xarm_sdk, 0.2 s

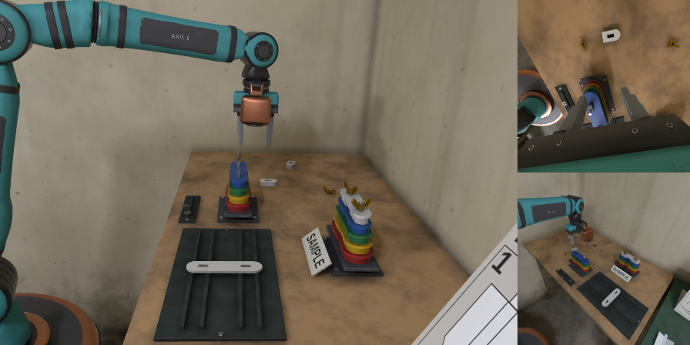R 643 328 165, 0 -1 -100, 98 18 0, 61. Camera 830 -779 465, -15 93 -33, 99 17 3
arm.set_servo_cartesian([643.5, 328.4, 164.9, 180.0, 0.5, 100.3])
arm.set_gripper_position(469)

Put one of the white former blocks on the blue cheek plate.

arm.set_servo_cartesian([658.0, 388.0, 130.6, 180.1, 0.0, 99.3])
